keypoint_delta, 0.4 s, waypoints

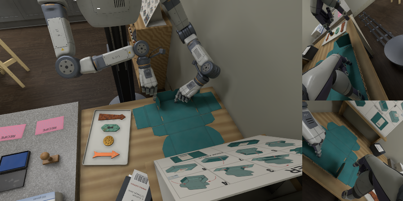R 11 642 523, 0 100 0, 35 0 -94, 55, tips 15 -1 125, 15 95 127, 7 44 75, -10 40 66, -22 39 59. L 198 731 548, 2 100 0, 92 -1 39, 65, tips 14 10 124, 15 -98 126, 6 -43 74, -10 -41 66, -22 -40 59. Base. Camera 747, 1 81 59, 100 -2 0

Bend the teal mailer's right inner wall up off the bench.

R470513487509502474497499512t501517482i500490490m500500500l501500500 L468489471511496509504503502t501503499i501493498m500500499r500500500l500500500 B500500500
